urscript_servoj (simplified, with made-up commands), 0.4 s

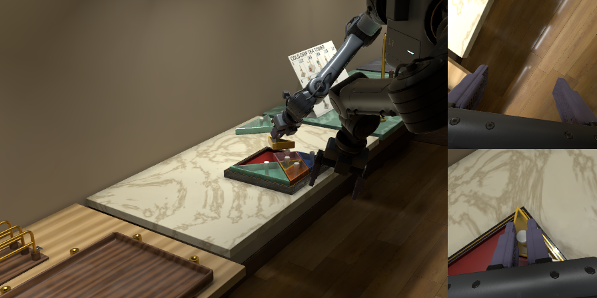R joints -23 69 -27 114 7 -79 -62, 320 -535 101, 28 -68 -68, -92 -38 0, 17. L joints 76 57 -107 141 -52 -31 -131, 280 133 199, 15 -35 -93, -92 30 -26, 94. Torso joints 544. Base. Camera 591 1323 770, -4 -93 -36, -100 6 -4
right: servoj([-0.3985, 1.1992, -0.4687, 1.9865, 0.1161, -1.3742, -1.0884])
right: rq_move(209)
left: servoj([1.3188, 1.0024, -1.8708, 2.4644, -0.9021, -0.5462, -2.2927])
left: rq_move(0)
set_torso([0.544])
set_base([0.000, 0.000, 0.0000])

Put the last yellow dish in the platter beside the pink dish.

right: servoj([-0.3491, 1.2030, -0.5392, 1.9640, 0.1334, -1.3660, -1.0784])
right: rq_move(255)
